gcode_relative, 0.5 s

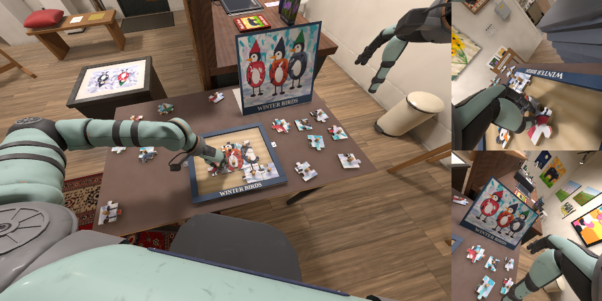R 503 -247 315, 0 0 -100, 100 0 0, 81, tips 13 -10 103, 18 89 104, 3 90 105. L 353 83 30, 1 -3 -100, -10 99 -3, 4, tips 12 -31 104, 20 -47 105, 5 -48 105. Camera 143 -7 529, 48 13 -87, 18 -98 -4

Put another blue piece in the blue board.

T2 G91 G1 X0.1 Y-0.1 Z2.0 A-0.1 B-0.4 C0.4 S9.7
T2 M100 (thumb) 0.1 10.5 2.8
T2 M100 (index) 0.9 -7.2 1.8
T2 M100 (middle) 0.0 -7.6 2.5
